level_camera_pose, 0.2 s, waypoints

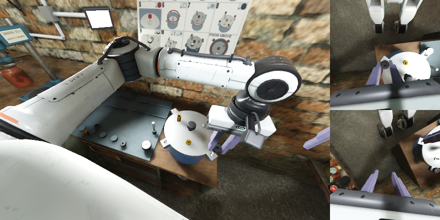R 412 280 115, 0 100 0, -57 0 82, 50. L 176 357 165, 0 100 0, -96 0 28, 30. Base. Head 25 46. Camera 567, 0 72 69, 100 0 0
R603570279500600500443500582050 L544589291500600500404500528030 B500500500 E500500

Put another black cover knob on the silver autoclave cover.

L544592292501600500404501528016
